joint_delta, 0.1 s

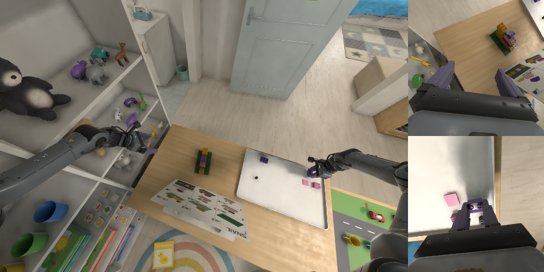R joints 63 74 -130 58 -26 22 -146, 264 -718 41, 0 0 -100, 84 -55 0, 31. L joints 89 37 -117 75 -33 25 -115, 613 173 235, 13 -54 -83, -96 -29 4, 94. Torso joints 634. Base. Camera 224 -17 890, 48 -13 -87, -26 -97 0

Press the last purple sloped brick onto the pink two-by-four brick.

R536560583602389419489469 L500499500499500500500500 B500500500
